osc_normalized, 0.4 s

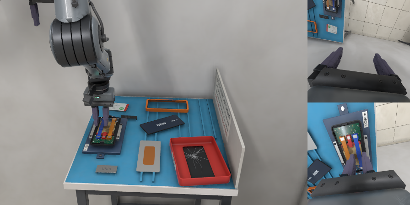R 191 -262 54, 0 0 -100, 1 100 0, 22. L 387 -65 340, 0 0 -100, 0 100 0, 94. Base. Camera -737 -472 655, 87 3 -49, 4 -100 2

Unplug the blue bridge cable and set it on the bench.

[-0.006, 0.008, -0.077, 0.000, 0.000, 0.000, 0.52, 0.000, 0.000, 0.000, 0.000, 0.000, 0.000, -1.00, 0.000, 0.000, 0.000]
